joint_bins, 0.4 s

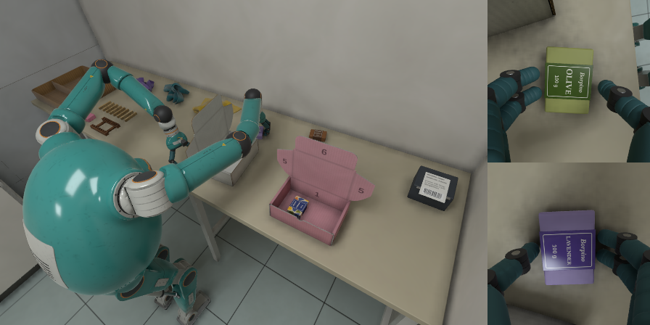R joints 93 35 -58 45 -105 77 -89, 703 -156 20, 21 10 -97, 46 -89 0, 61, tips 0 -40 146, 12 38 147, -12 38 146. L joints 119 49 -103 120 -81 44 -105, 362 -8 37, -7 -31 -95, -97 25 -1, 61, tips 0 40 145, 12 -38 147, -12 -37 146. Torso joints 438. Base. Camera -136 -740 855, 54 45 -71, 56 -82 -10

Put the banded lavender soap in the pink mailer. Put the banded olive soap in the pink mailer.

127 126 128 124 128 127 126 68 128 134 128 128 126 128 128 126 128 126 122 123 125 123 122 132 68 128 122 128 128 132 128 128 128 128 129 128 128 128
